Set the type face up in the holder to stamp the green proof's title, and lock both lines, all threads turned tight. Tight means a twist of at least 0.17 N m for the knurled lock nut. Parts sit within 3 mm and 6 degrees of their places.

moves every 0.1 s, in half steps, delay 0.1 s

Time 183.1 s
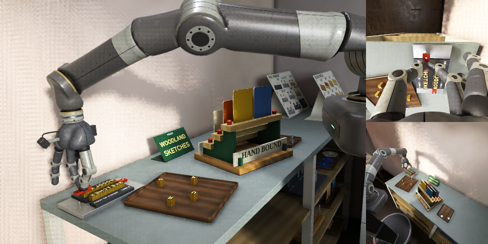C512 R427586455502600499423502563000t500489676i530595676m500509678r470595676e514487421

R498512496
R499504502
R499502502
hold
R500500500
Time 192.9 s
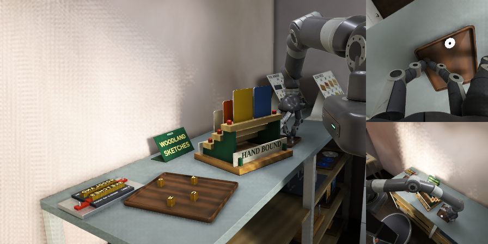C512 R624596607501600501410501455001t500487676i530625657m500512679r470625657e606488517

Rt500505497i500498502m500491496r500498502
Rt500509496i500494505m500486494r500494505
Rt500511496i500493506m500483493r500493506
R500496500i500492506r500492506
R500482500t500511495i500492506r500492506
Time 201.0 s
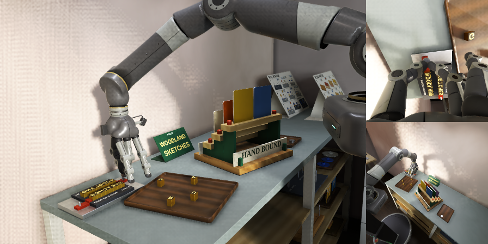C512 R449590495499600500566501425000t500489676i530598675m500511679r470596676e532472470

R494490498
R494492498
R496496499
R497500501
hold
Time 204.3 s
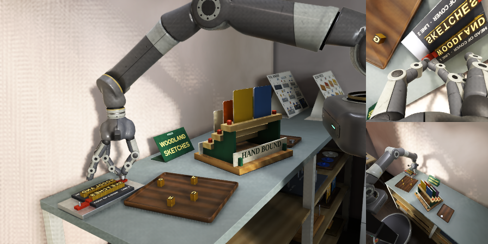C512 R447591495500600500400500495000t500489676i530598675m500511679r470596676e524475457

R503504499500608500500
R501504498500608500500
R501504498500608500500
R501504498500608500500
R501504498501608498500
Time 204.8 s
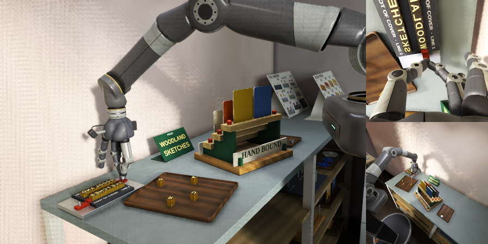C512 R447591496500600500454500589000t500489676i530598675m500511679r470596676e521476449

R499504497501608498500
R499504497500608500500
R499504497502608501500
R499504497500608500500
R499504497500608500500
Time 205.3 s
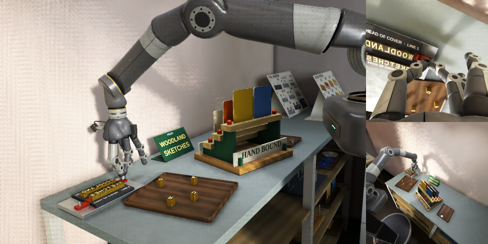C512 R448591495500600501554500584000t500489676i530598675m500511679r470596676e518479441

R498504496500608500500
R497504498500608500500
R497504498500608500500
R497504498500608500500t500510496i500499500r500499500
R498504499500594500500t500507497i500504498m500487494r500504498
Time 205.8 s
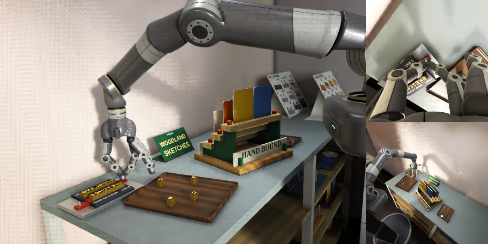C512 R448591495500600500600500506000t500489676i530598675m500511679r470596676e516483436

R497504501500574500500t500499499i500515491m500496497r500516491
R496502502498544499500t500493500i500516490m500504499r500522487
R496498502t500491500i500516489m500506499r500520487
R496496502500502500500i500515488m500506500r500515489
Ri500512491m500504500r500510492
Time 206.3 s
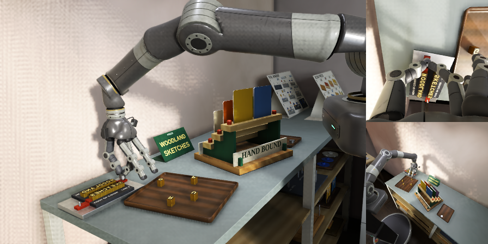C512 R447591495501600499587499450006t500485675i530613666m500514678r470615665e515487433

Rm500501500
Rr500502498
R500500500500498500500
R503500499500476500500
R506500499500448500500
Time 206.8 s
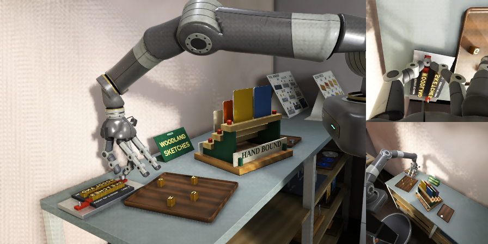C512 R447591495501600500587499451013t500481676i530625657m500517678r470624657e515487433

R507500500499424497500
R504500501499406497500
R501500503500394500500
R501500503500390500500
R501500503500390500500
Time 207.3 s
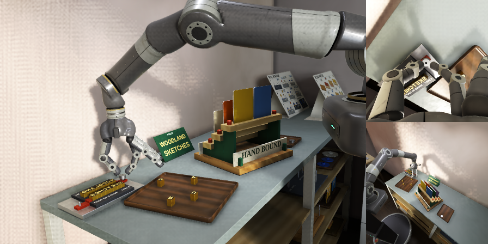C512 R448591495502600501597498525013t500481676i530625657m500517678r470624657e516482437

R499500502500390500500e506484516
R499500502500392500500
R497498501500392500500
R497498501500390500500
R497500501500390500500
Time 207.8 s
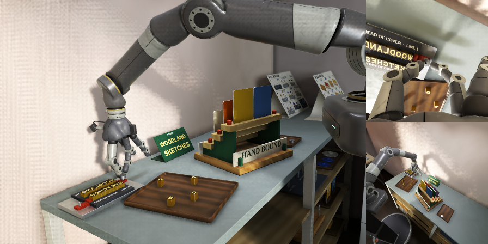C512 R447591496500600502526498597013t500481676i530625657m500517678r470624657e519477443

R498500499500390500500
R498500499500390500500
R498498499500392500500
R498500499500394500500
R499500497500396500500
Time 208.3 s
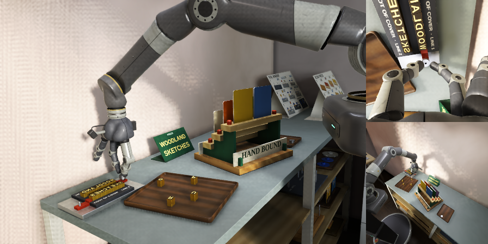C512 R447591496498600502428497569013t500481676i530625657m500517678r470624657e522474451

R499500497500396500500
R499500497500396500500
R499500497500396500500
R501500498500394500500
R501500498500396500500
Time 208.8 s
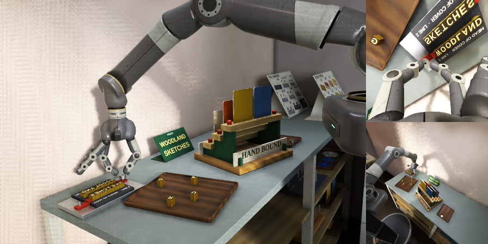C512 R446591495497600499406497465013t500481676i530625657m500517678r470624657e527473461

R503500499501396498500
R503500499501396498500
R501502498500396500500
R503502499500396500500
R504504498500398500500t500504500m500495500
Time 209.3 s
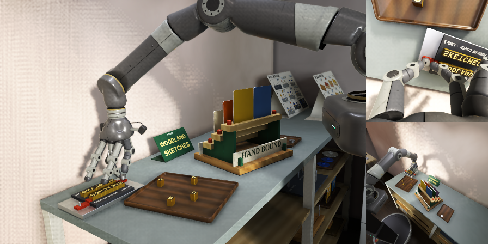C512 R447592494499600498480498402013t500481676i530625657m500517678r470624657e529475467

R503504499500414500500
R502502501500436500500t500504500m500495500
R500502500498468499500t500504500m500495500
R499502497498502499500t500504500m500495500
R499502497500534500500t500505500m500494500
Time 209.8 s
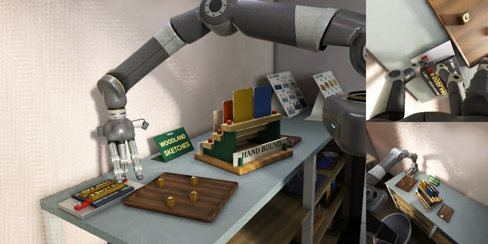C512 R448592495501600498537498407004t500484676i530625657m500512679r470624657e530476470

R499502497500562500500t500505500
R498504499500584500500t500505500
R497504501500600500500t500502499m500495498
R497506501500604500500t500505497i500497502m500490495r500496504
R497506501500604500500t500508495i500493506m500484492r500493506
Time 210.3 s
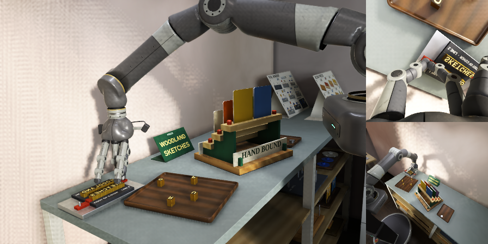C512 R447592494499600498478498403000t500487676i530625657m500509679r470624657e529475467

R499504502500604500500t500510496i500493506m500483492r500493506
R499504502500604500500t500510496i500492506r500492506
R501504503500606500500i500492506r500492506
R501504503500608500500i500492506r500492506
R501504503500608500500i500492505r500492505
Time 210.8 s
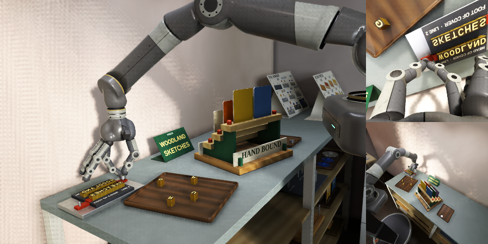C512 R446592495498600500403498475000t500487676i530614666m500509679r470613666e525474459

R502504501500608500500i500492505r500492505
R502504501500610500500i500492505r500492505
R502504501500610500500i500492505r500492505
R503504499500610500500
R503504499500610500500e485510461
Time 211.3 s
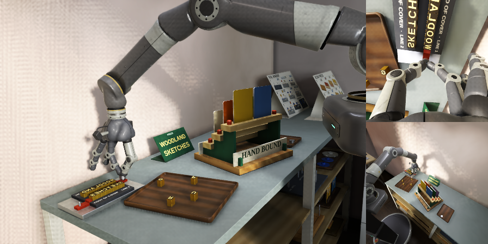C512 R447592496499600501428498570000t500487676i530602674m500509679r470602674e522475451

R503504499500610500500
R503504499500610500500
R504504498500610500500
R502504497501608498500
R502506497501608498500
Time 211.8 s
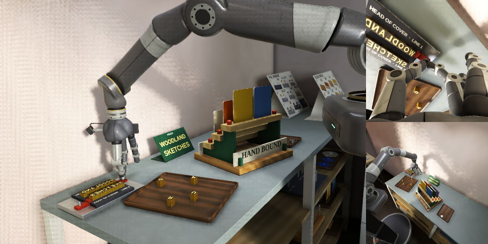C512 R447592496500600502514498599000t500487676i530599675m500509679r470599675e519477444

R502506497500610500500
R502506497500610500500
R501506496500610500500
R501506496500608500500i500500499m500484492r500500499
R499506497500596500500t500507497i500504497m500487494r500504497
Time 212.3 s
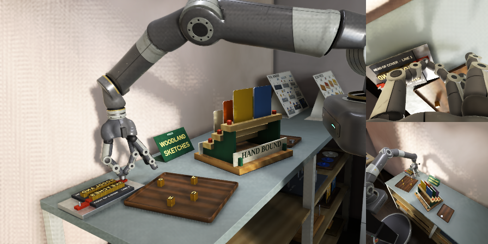C512 R448592495502600501596498529000t500487676i530599675m500509679r470599675e516483437

R498506496500580500500t500501499i500514492m500497497r500513492
R497502498500552500500t500495500i500523485m500506499r500519488
R496500499t500494500i500520485m500508500r500518487
R496498499t500493500i500512490m500509500r500514489
Rt500494501i500505496m500505501r500509493
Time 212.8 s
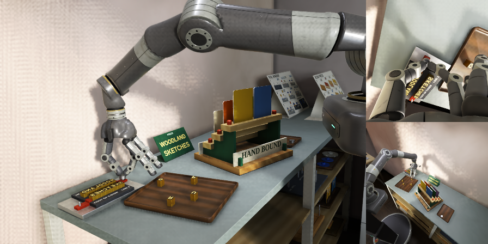C512 R448592495502600500598498480004t500485675i530619662m500513678r470616664e515486435

Rt500498500
Ri500504496
Ri500502498m500499500
R502498501500482500500
R502498501500454500500
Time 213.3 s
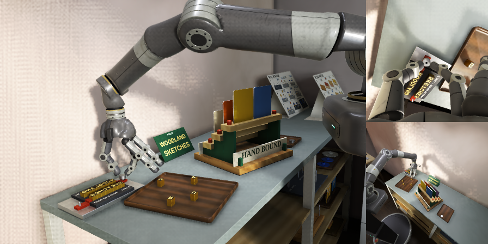C512 R448592495502600500598498482014t500480676i530624657m500517678r470625657e515485435

R503498502500428500500
R502498504500408500500
R501498503500398500500
R499500502500394500500
R496500502500394500500
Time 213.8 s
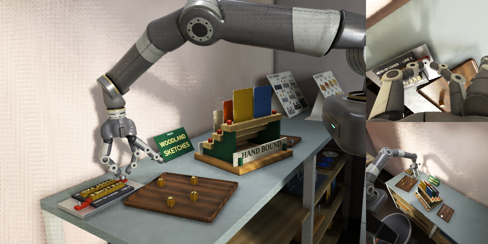C512 R448591496502600501581498559013t500480676i530625657m500517678r470625657e517480440

R499500502500396500500
R499498502500396500500
R498500499500396500500
R497500501500396500500
R497500501500396500500
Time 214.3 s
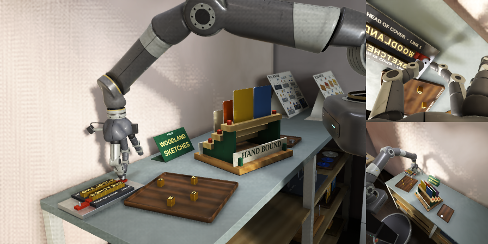C512 R447592496500600502492498600013t500480676i530625657m500517678r470625657e520476447

R498498499500396500500
R498498499500396500500
R497500498500396500500
R499500497500396500500
R499500497500396500500
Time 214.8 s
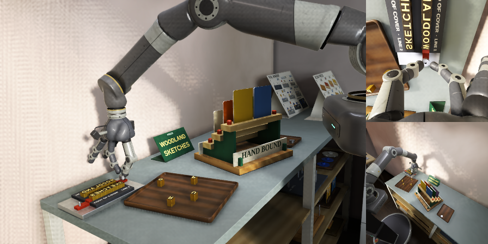C512 R446591496498600502417497555013t500480676i530625657m500517678r470625657e523473453

R499500497500396500500
R501500498500396500500
R501500498500396500500
R501500498500396500500
R501500498500396500500
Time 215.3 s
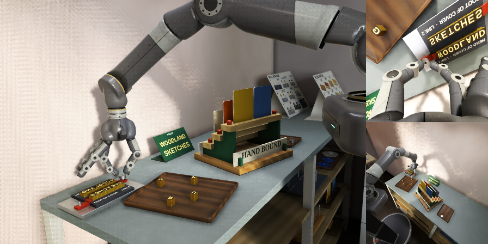C512 R447592495497600499409497458013t500480676i530625657m500517678r470625657e527473461

R503500499501396498500
R504500498501394498500
R504502498500394500500
R503504499500396500500t500501500m500498499
R502504501500410500500t500504500m500494499
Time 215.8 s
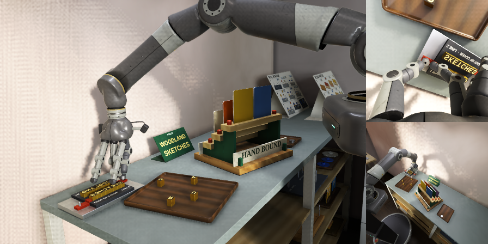C512 R447592494499600498488498401013t500480676i530625657m500517678r470625657e529475468

R502504501500428500500m500495500
R501502498500456500500t500504500m500496500
R501500498500488500500t500504500m500496500
R499502497498522499500t500505500m500495500
R498502499498550499500t500505500m500495500
